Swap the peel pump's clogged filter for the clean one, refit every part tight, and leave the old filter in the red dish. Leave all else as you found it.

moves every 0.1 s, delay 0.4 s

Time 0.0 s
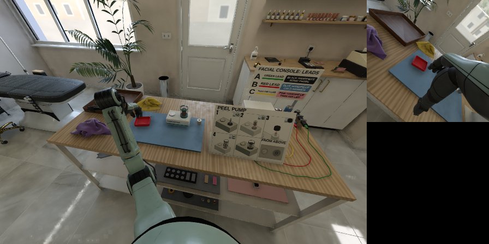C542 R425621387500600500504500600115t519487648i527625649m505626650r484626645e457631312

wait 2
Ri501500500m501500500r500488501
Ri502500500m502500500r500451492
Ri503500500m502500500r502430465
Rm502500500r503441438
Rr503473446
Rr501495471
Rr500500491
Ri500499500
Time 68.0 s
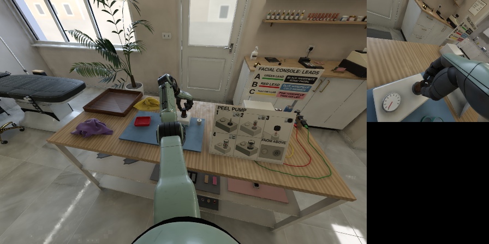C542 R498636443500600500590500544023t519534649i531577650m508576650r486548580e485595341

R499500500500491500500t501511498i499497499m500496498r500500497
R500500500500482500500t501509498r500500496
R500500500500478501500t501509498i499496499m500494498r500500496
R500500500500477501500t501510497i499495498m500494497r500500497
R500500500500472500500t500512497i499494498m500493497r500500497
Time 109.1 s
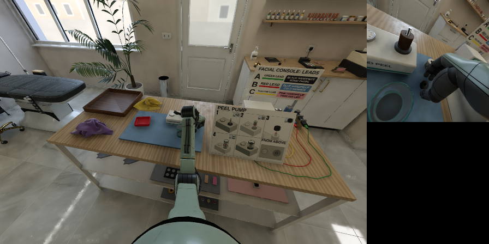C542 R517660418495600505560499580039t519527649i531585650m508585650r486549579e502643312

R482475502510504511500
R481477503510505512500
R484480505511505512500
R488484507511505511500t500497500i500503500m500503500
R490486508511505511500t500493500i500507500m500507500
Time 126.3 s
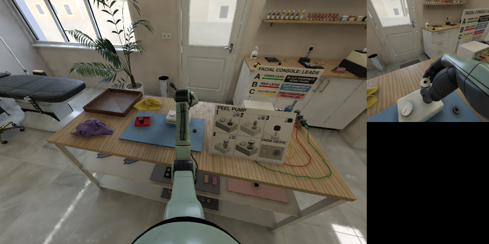C542 R499624442464579550581500559025t520532649i531576651m508576650r486551567e498633323

R501513500
R500512500
R500509500
R500508500
R500510500
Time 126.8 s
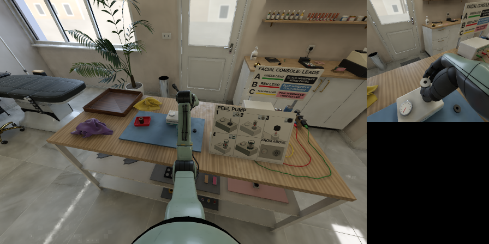C542 R499629442461579548581504559025t520532649i531576651m508576650r486551568e499633322

R500513500
R500515500
R500514499
R500513499
R500512500
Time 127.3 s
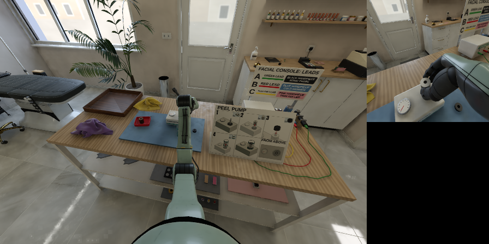C542 R499634442461579548581504559025t520532649i531576651m508576650r486551567e499635320

R500510500
R500505500
hold
hold
Rt501507499i500496499m500498500
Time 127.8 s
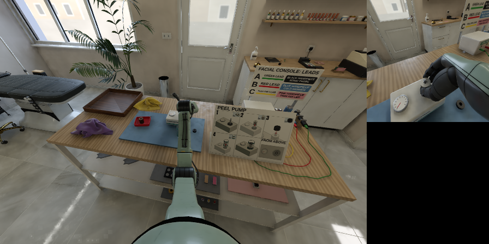C542 R499642442461579548581504559025t520532649i531576651m508576650r486551568e499638317

Rt499500500i500499500m500499500
Rt500499500i500501500m500501500
hold
Rt500500499i500501500m500501500
R500500500t500499500i500501500m500502500
Rt500495500i499506500m500506500r500500501
Rt500492500i500510499m500510500r500498506
Rt500492500i500511499m500510500r500499506
Rt500496500m500507500r500499507
Rt499500500i500503500r500499506
Rt500501500r500498505
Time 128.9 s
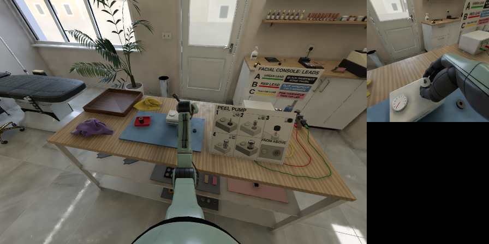C542 R500643442461579548581504559032t520528649i531579651m508579650r486551568e499639317

Rr500499503
hold
R502495497r500500501
R506488492
R510483488498498497500
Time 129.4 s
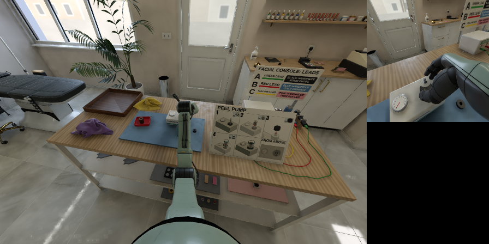C542 R500642442461579548581504559049t519522649i531590650m508590650r486549578e499639317

R512483484493495493500
R512488484490494490500t500503500i500497500m500497500
R510498487489493488500t500504500i500498500m500498500
R509509488489492488500t500501500i500499500m500499500
R510515487489492489500t500502500i500499500m500499500
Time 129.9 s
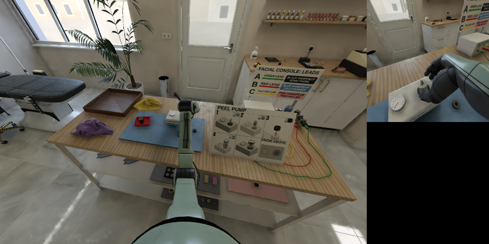C542 R502638439462580547580503560049t519522649i531590650m508590650r486548580e500639317

R512518484489493489500t500506499i500497499m500497499r500500498
R512519483489493488500t500502500i500499500m500499500r500501500
R511520484489492488500t500499500r500500501
R510520484489492488500r500500501
R510518485490494489500
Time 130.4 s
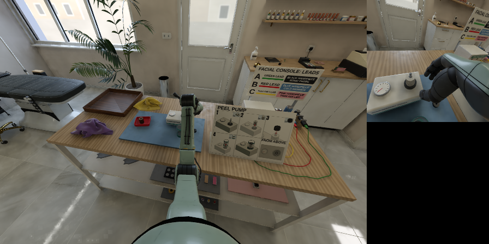C542 R508639430475593526572499570044t519525649i531588650m508588650r486548580e501636319

R508515487492495491500
R505510491495496494500
hold
hold
R500500500
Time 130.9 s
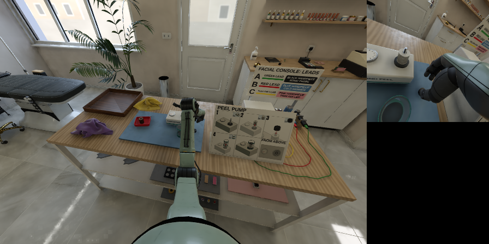C542 R516650420495600505562499579042t519526649i531587650m508587650r486548580e501638317

hold
R500504500
R500510500
R500516500
R500519501
R500518500t500503500i500497500m500497500
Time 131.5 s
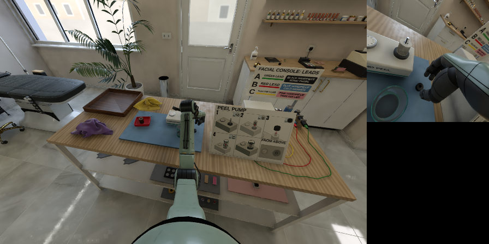C542 R517653418500600500559500581042t519526649i531587650m508587650r486548580e501640316

R500515500500500500500t500505500i500495500m500495500
R500510500
R500504500t500502500i500499500m500499500
Rt500506499i500497499m500497499r500500498
Rt501509498i499496499m500496499r500500496
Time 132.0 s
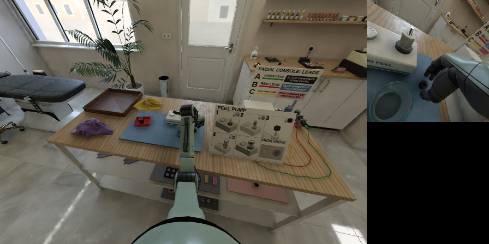C542 R517661418500600500559500581041t519526649i531586650m508586650r486548580e501642313

Rt501513497i499494499m500494498
Rt501511497i499494499m500495498r500500496
Rt500509498i500494499m500495499r500500497
Rr500500497
Rt501509498r500501497
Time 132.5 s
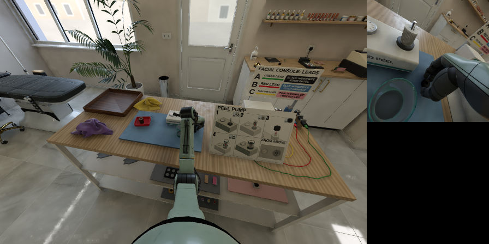C542 R517664418500600500559500581024t520536647i530579649m508579649r486548577e501643312

Rt501508498r500501497
Rt501505499i499496499r500501497
Rr500501497
R500498500500499500500t501506499
R500491500500495500500r500501498
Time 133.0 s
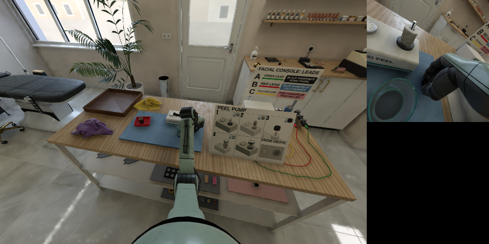C542 R517664418500600500559500581020t520538647i531578649m508577649r486549572e501643312

R500483500500489500500
R500477500500485500500
R500474500500483500500t501508498i500495499r500501500
R501473500500482500500t501510497m499496499
R501473500500482500500t502511497i499494499m499495499
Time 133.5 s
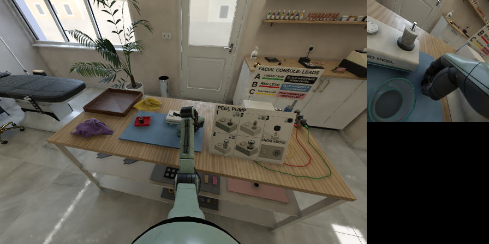C542 R517662418500600500556500583021t520537648i530578649m508577649r486550568e501643313

R500473501500482501500t502512497
R498475502499482501500i499492498
R497477504499482500500i499491498m500496499
R496480506500483500500
R493482509500483501500
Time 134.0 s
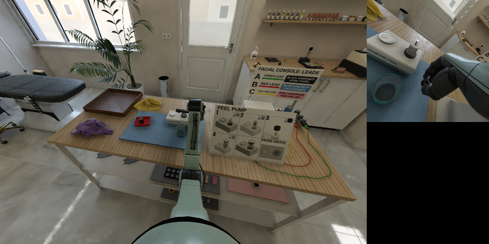C542 R517648418501600501527499596019t520538647i531578649m508576649r486552568e506639316

R492484511500482501500
R491486513500482501500
R489489515500483501500
R487492517501482500500
R485494519501482500500
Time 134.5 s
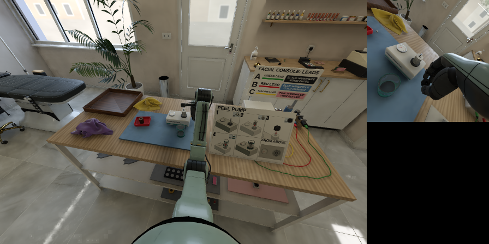C542 R515636421501600500493500600019t520538648i531577650m507575649r486552568e511631323

R484496521500482501500
R484496522500483501500
R485497520501484500500
R485497519501484500500
R487497517501486500500
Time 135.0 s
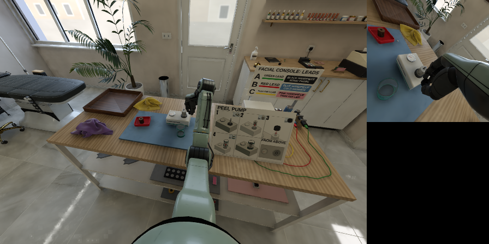C542 R508631430500600500456501590019t520538648i531577650m507575649r486552568e513615333

R489497515501488500500
R492499510501492501500
hold
R499500501
Rt501507498i499494498m501498499
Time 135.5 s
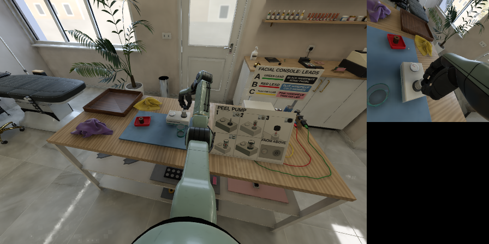C542 R500629440501600499433501574019t520538648i531577650m507575649r486552568e513598340

hold
hold
R501505500t501508498
R503509500
R502511500
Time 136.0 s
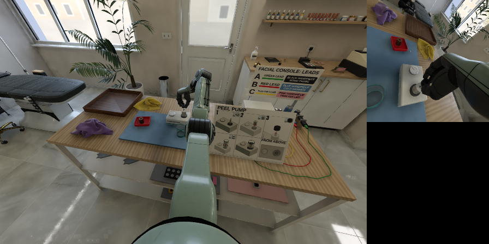C542 R498628443500600500428500569019t520538648i531577650m508576649r486552568e512591342

R501511500
R500510500
R500509500
R500505500
hold
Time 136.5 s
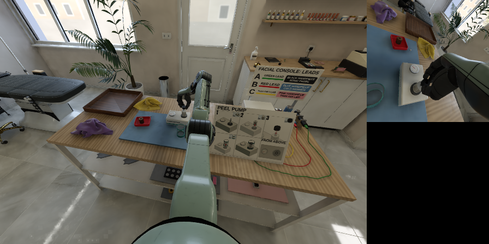C542 R499632443500600500428500570020t520538648i531577650m508576649r486552568e513593342

Rt501510497i498493498m500497499
Rt502512497m500496499
R500502500500501499500t502513497i498492498
R500502499500509500500
R500501499500518500500m500496499
R500502499499522500500
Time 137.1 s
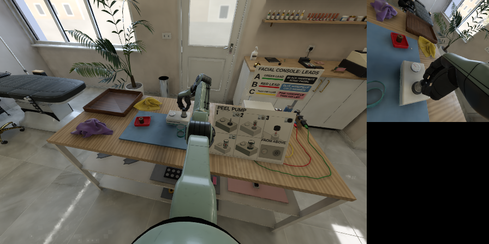C542 R499635443500600500428499570019t520538648i531577649m508576649r486552568e513594342

R500502500499522500500
R500502499500525500500
R500502499500532499500
R499502499499537499500
R499502499499539500500
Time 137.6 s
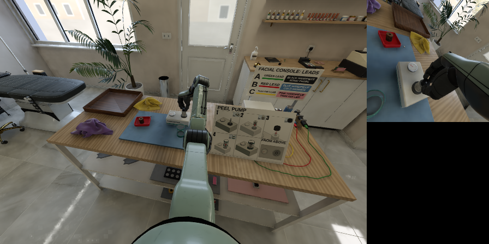C542 R499635443500600500445500584019t520538648i530577650m508576649r486552568e510604338

R499502499500540500500
R499502499500540499500
R499502499499539499500
R499502500499538499500
R500502500499534499500
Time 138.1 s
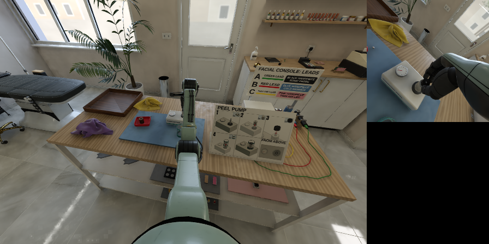C542 R499635442499600500503500600019t520538648i530578650m508576649r486552568e501615334

R500502499499530499500
R500502499499528499500
R500502500499525499500t501509498i499494499m500497499
R500502499500517499500t500503500i500498500m500499500
R501502499500508499500t500499500i500501500m500501500
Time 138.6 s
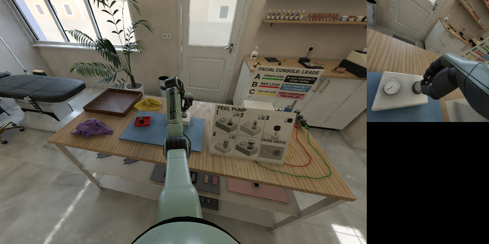C542 R498635442499600501567500574019t520538648i530578650m508576649r486552568e490609337

R501502499499501500500
R500502500499495500500i500501500m500501500
R500501500500486500500t500499500i500501500m500502500
R500499500500478500500t500498500i500502500m500503500
R501499500500475500500i499502500m500503500
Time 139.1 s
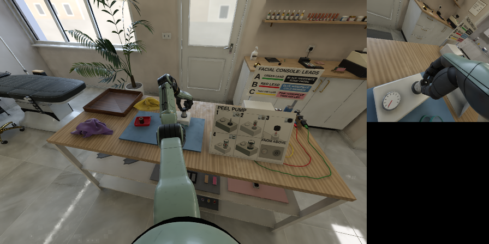C542 R498635442500600501589500545021t520537649i531578650m508576649r486552568e485596341

R501499501500472500500
R500500501500467501500t500498500r500499503
R500500500500463501500i501499500r500499506
R501500500501462501500t499498500m500501500r500499506
R501500501501462501500r500499506
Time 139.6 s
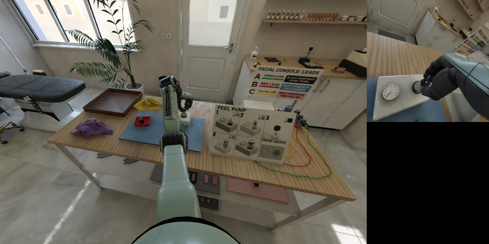C542 R498635442500600500569500573027t520535648i530581650m508579649r486552568e490610336

R501500501500462501500r500498505
R500499500500462501500t500499500r500498505
R500499501500463501500
R501499501500466501500
R501499500500471502500
